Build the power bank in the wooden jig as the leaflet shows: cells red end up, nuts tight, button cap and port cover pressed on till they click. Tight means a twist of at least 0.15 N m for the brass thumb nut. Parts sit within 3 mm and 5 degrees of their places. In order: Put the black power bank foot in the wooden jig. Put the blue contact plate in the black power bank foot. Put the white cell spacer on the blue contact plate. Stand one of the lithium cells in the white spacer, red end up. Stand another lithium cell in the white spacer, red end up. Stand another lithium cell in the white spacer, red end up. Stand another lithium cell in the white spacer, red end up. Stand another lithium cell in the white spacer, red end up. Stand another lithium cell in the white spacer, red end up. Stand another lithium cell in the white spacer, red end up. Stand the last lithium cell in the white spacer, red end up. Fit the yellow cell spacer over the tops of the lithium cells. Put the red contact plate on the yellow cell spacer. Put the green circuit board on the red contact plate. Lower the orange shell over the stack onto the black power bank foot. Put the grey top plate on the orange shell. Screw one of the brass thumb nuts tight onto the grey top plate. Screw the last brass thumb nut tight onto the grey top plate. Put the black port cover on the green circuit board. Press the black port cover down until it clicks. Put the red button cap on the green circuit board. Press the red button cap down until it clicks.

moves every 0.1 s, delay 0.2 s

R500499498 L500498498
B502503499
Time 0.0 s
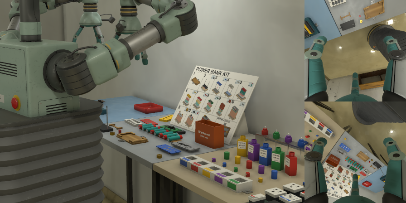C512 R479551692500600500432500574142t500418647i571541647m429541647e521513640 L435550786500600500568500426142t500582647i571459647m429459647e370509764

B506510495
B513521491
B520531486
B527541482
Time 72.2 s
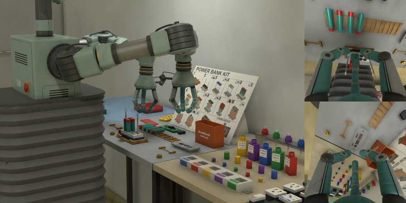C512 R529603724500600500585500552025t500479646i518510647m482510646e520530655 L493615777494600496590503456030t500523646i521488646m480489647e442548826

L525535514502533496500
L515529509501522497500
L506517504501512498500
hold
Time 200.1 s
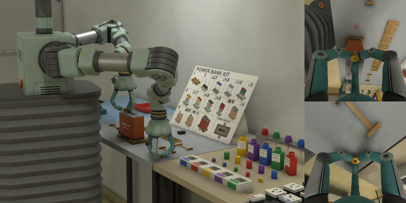C512 R505643698500600500568500427014t500485631i514507631m487507631e506548638 L471614771500600500519500598027t500521632i519489632m482490632e451539836

L499499500500453500500e499525504
L498499500500470500500t500496500i496502500m504502500e499528504
L499499501500484500500i496502500m504502500
Lt500502500i500499500
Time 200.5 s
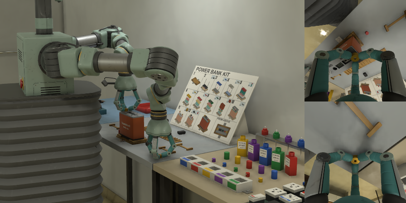C512 R505643698500600500568500427014t500485631i514507631m487507631e505548638 L471614771500600500456500590019t500517632i516491632m485491632e451543837

Lt500499499i497502498m502502498
Lt500496497i492504494m506504495
Li491505494m507505494
L498499500500508499500i493504496m505503496
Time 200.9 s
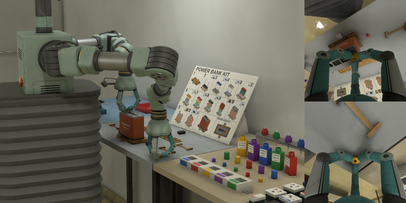C512 R505643698500600500568500427014t500485631i514507631m487507631e506548638 L471614771500600500443500582017t500517632i515491633m487492633e451548838

L498499500500520499500i493504496m506504496
L498498500500538500500t500495497i492505495
L499498501500555500500m507504495
L499498501500567500500
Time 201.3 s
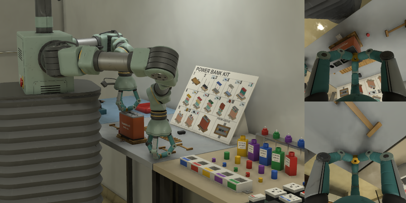C512 R505643698500600500568500427014t500485631i514507631m487507631e506548638 L471615771500600500451500587015t500515632i513492632m487493631e451548837

L499499501500572500500t500495497i492506494m508504494
L498499501500573500500t500494497m509505494e501477495
L499499501500573500500
L499498501500573500500
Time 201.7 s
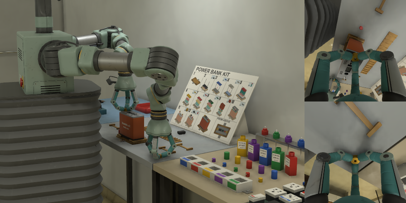C512 R505643698500600500568500427014t500485631i514507631m487507631e506548638 L471615771500600500533500594014t500515631i513491632m487493631e452540836

L499499501500573500500i492507494
L499499501500573500500
L499499501500573500500
L499499501500573500500
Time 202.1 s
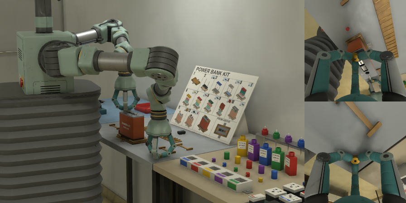C512 R505643698500600500568500427014t500485631i514507631m487507631e506548638 L471615771500600500595500533014t500515632i513491632m487493632e452533834

L499499501500573500500e500480494
L499499501500573500500
L499498500500573500500
L499499500500573500500
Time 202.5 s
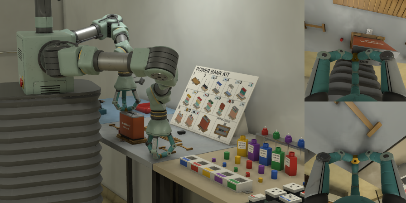C512 R505643698500600500568500427014t500485631i514507631m487507631e506548638 L471615771500600500590500456014t500515632i513492632m487493632e452528833

L499499500500574500500
L499498500500574500500
L499498500500573500500
L499498500500573500500e500485492
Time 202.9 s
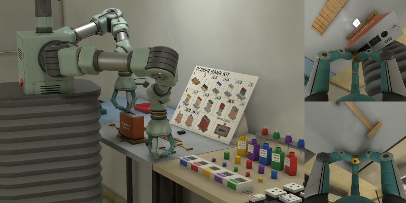C512 R505643698500600500568500427014t500485631i514507631m487507631e506548638 L471615771500600500522500402014t500515632i513492632m487493632e452522830

L499498500500573500500
L499498500500573500500
L499498500500573500500t500494496m509504494
L499498500500573500500
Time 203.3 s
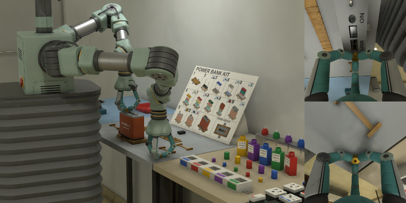C512 R505643698500600500568500427014t500485631i514507631m487507631e506548638 L471615771500600500437500422014t500515632i513492632m487493632e452517827

L498499500500573500500
L498498500500573500500e501489491
L498498500500573500500i492506494m508503495
L498498500500566500500t500498499i496503498m504502498
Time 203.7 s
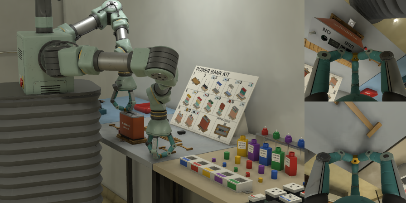C512 R505643698500600500568500427014t500485631i514507631m487507631e506548638 L471615771500600500400500501014t500515632i513492632m488493632e453514824

L499499500500554500500t500501500i501500500m499500500
L499498500500527500500t500502500i502499500m498499500
L499498501500499500500t500503500i503499500m497498500
L498498501500468500500t500504500i503498500m497498500
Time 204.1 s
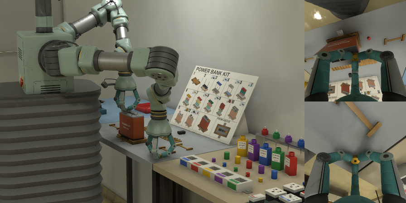C512 R505643698500600500568500427014t500485631i514507631m487507631e506548638 L471615771500600500436500577016t500516632i514491633m487492632e453510821

L498499501500446500500
L498500500500432500500i502499500m497499500e500507506
L499499500500428500500t500501500m498499500
L499499500500427500500i501500500
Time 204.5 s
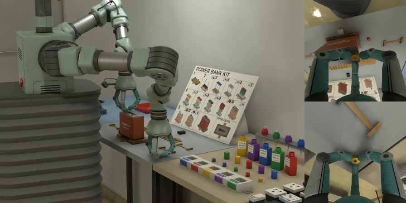C512 R505643698500600500568500427014t500485631i514507631m487507631e506548638 L471614771500600500417500556023t500520632i517490633m484490632e453511823

L499499500500427500500
L499499501500427500500
L499499501500427500500
L499499500500427500500
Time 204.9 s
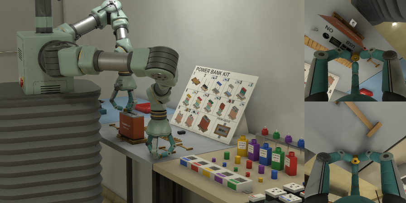C512 R505643698500600500568500427014t500485631i514507631m487507631e506548638 L471614771500600500404500471026t500521632i518490633m482490632e452514825

L498499500500427500500
L498499500500427500500e500512507
L498499500500427500500
L498499500500427500500
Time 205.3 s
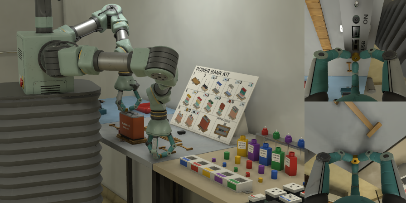C512 R505643698500600500568500427014t500485631i514507631m487507631e506548638 L471614771500600500463500407026t500521632i518489633m482490632e452519828

L499499500500427500500
L499499501501427500500
L499499501501427500500
L499499500501427500500
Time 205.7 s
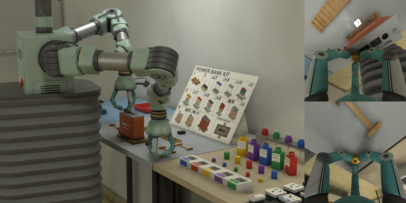C512 R505643698500600500568500427014t500485631i514507631m487507631e506548638 L471614771500600499550500413026t500521632i518489633m482490632e452524831

L499499500500427499500e499516507
L498499500500427500500
L498499500500427500500
L498499500500427500500
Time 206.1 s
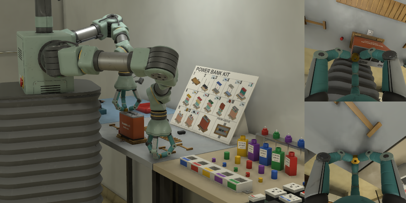C512 R505643698500600500568500427014t500485631i514507631m487507631e506548638 L471614771500600500599500485026t500521632i518489633m482490632e452530833

Ri491493493 L499499500500427499500
L499499500500427500500e499518505
L499499500500427500500
L499499500500427500500
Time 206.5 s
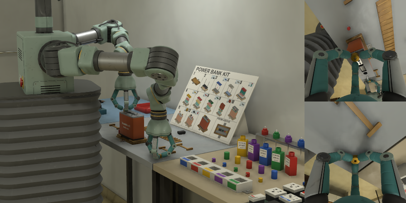C512 R505643698500600500568500427014t500485631i514507631m487507631e506548638 L471614771500600500573500568026t500521632i518489633m482490632e452536836

L499499500500427500500t500498501i498501500m501501501
L499499500500435500500t500495501i496503500m504502501
L499499500500446500500t500495500i496503500m504502500
L498499501500465500500t500495500i495503500m505503500
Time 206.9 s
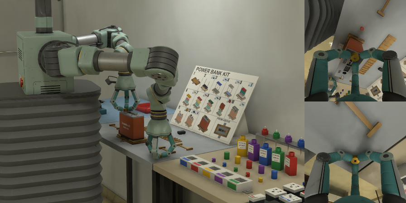C512 R505643698500600500568500427014t500484632i514507631m487507631e506548638 L471614771500600500493500600025t500521632i518490633m482490632e451543837

L499499500500482500500t500501500i495502500m505503500
L499499500t500500499i497501498m502501499
Lt500498497i495502495m504502496
Lt500495496i492503494m506504494
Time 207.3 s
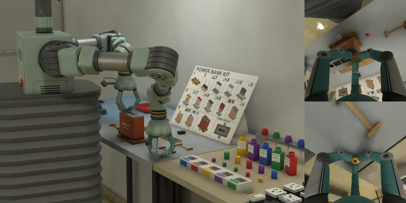C512 R505643698500600500568500427014t500484632i514507631m487507631e506548638 L471614771500600500444500583016t500517633i515493634m487492634e451548838

Lt500495497m507504495
L499499501500508499500
L499499500500519499500m506503496
L499499500500538500500
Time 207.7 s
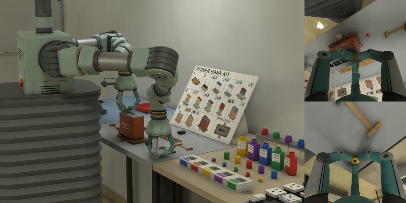C512 R505643698500600500568500427014t500484632i514507631m487507631e506548638 L471614771500600500444500583014t500515631i514493632m487493632e451548838

L499499500500555500500i493504496
L499499500500567500500
L499499500500572500500i493505495m508503495e501477497
L499499500500573500500t500495497i492505494m509504494
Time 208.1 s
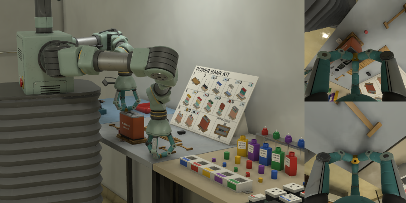C512 R505643698500600500568500427014t500484632i514507631m487507631e506548638 L471614771500600500479500598014t500515631i513492632m487493632e451545837

L499499500500573500500t500494497i491506494m510504494
L499499500500573500500
L499499500500573500500
L498499500500573500500
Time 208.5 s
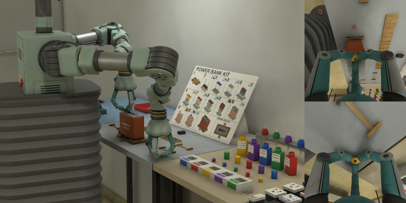C512 R505643698500600500568500427014t500484632i514507631m487507631e506548638 L471614771500600500571500570014t500515631i513493632m487493632e452536836

L498499500500573500500e501480493
L498499500500573500500
L498499500500573500500
L498499500500573500500
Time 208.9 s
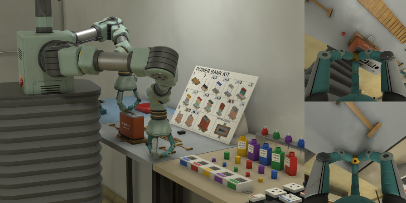C512 R505643698500600500568500427014t500484632i514507631m487507631e506548638 L471614771500600500599500488014t500515631i513493632m487493632e452529833

L498499500500573500500
L499499501500573500500
L499499501500573500500e500484493
L499499501500573500500
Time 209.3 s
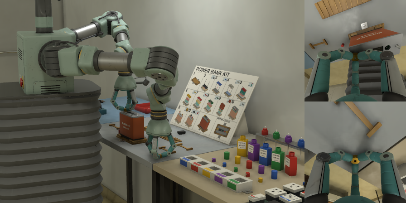C512 R505643698500600500568500427014t500484632i514507631m487507631e506548638 L471614771500600500562500422014t500515631i513493632m487493632e452525831

L499499501500573500500
L499499501500573500500
L499499501500573500500
L499499501500574500500e501488491
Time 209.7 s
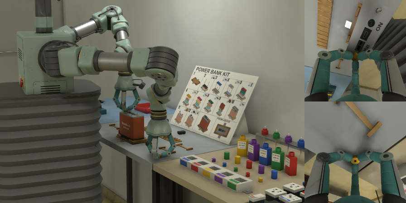C512 R505643698500600500568500427014t500484632i514507631m487507631e506548638 L471614771500600500477500403014t500515631i513493632m487493632e452520828

L499499501500574500500
L499499501500573500500
L499499501500573500500
L499499501500573500500t500494496i490506493m510503494
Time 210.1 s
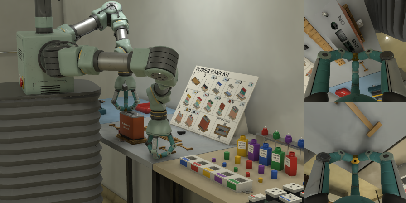C512 R505643698500600500568500427014t500484632i514507631m487507631e506548638 L471614771500600500405500468014t500515632i513493632m487493632e453514825

L499499500500573500500i491505493m509503494e501490491
L499499500500565500500t500498499i496502498m504501498
Ri490494493m508494494 L499498500500554500500t500501500i501500500m499500500
L498498500500527500500t500502500i502499500m498499500
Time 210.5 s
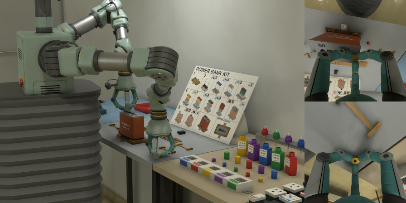C512 R505643698500600500568500427014t500484632i514507631m487507631e506548638 L471614771500600500410500544014t500515631i514493632m487493632e453512823

L499498501500499500500t500503500i503498500m497499500
L498499501500468500500t500504500i504498500m497498500
L499499501500446500500m497498500
L498499500500432500500t500503500i502498500m497498500e500509507
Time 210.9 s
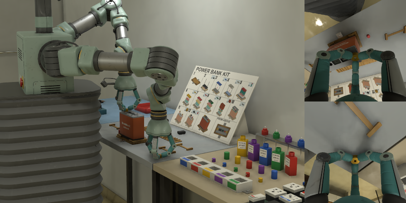C512 R505643698500600500568500427014t500484632i513507631m487507631e506548638 L471614771500600500436500577018t500517632i515492632m485492632e453510821

L498499500500428500500
L498499500500427500500t500501501
L499499500500427499500
L499499500500427499500
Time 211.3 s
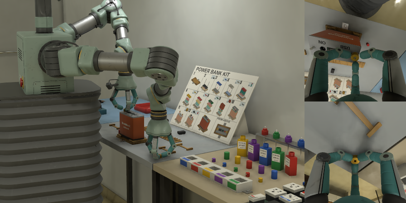C512 R505643698500600500568500427014t500484632i513507631m487507631e506548638 L471614771500600500400500504026t500521632i518490632m482490632e452513824

L499499500500427499500e501512507
L498499500500427500500
L499499500500427500500
L499499501500427500500
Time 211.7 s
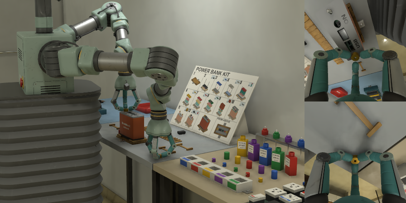C512 R505643698500600500568500427014t500484632i513507631m487507631e506548638 L471614771500600500427500432026t500521633i518490632m481490632e452516826

L499499501500427499500e499514509
L498499501500427499500
L498499500500427499500
L499499500500427500500e500516508
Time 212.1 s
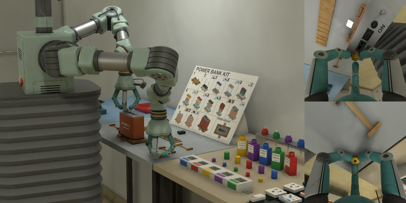C512 R505643698500600500568500427014t500484632i513507631m487507631e506548638 L471614771500600500507500400026t500521633i518490632m481490632e452521829

L499499500500427500500
L499499500500427500500
L498499500500427500500
L498500500500427500500e499516507
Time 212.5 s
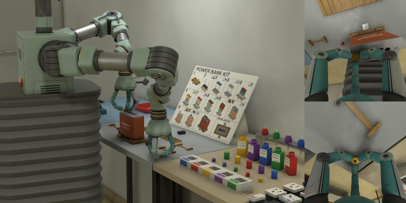C512 R505643698500600500568500427014t500484632i513507631m487507631e506548638 L471614771500600500583500444026t500521633i518490632m481490632e452526832

L499499500500427499500
L499499500500427500500
L499499500500427500500
L498500500500427500500
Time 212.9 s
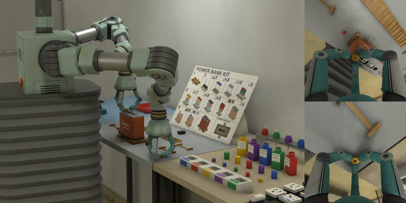C512 R505643698500600500568500427014t500484632i513507631m487507631e506548638 L471614771500600500596500529026t500521633i518490632m481490632e452532834

L499499500500427500500
L499499500500427500500e499518504
L499499500500427500500t500498500i499501500m501500500
L499499500500435500500t500495500i496502500m504502500
